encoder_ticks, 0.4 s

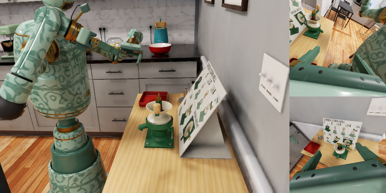R joints 12 67 45 138 -121 105 -21, 376 -350 406, 77 33 -54, 44 -89 8, 110. L joints 45 37 -30 121 -104 93 -53, 366 60 259, -17 -86 -48, -98 8 19, 110. Torso joints 366. Base. Camera 555 -1158 567, -8 92 -39, 100 6 -5
2180,2815,2565,3613,677,3245,1808,110,2556,2472,1705,3427,866,3110,1448,110,366,0,0,2048

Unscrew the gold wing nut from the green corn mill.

2171,2805,2572,3603,674,3248,1790,110,2564,2463,1695,3422,858,3110,1455,110,366,5,-11,2030
